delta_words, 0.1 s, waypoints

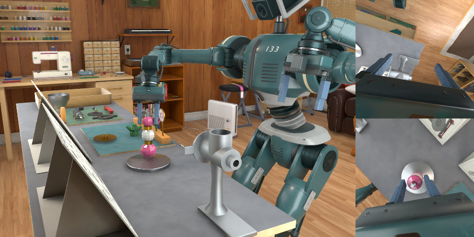R -106 305 1163, -4 92 -39, -100 -1 7, 47. L 319 178 880, -17 98 -10, 51 0 -86, 110. Base. Camera 467, 0 25 97, 100 0 0

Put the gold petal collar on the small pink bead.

R left 1 up 29 away 5 tipaway 0 L down 1 B500500500
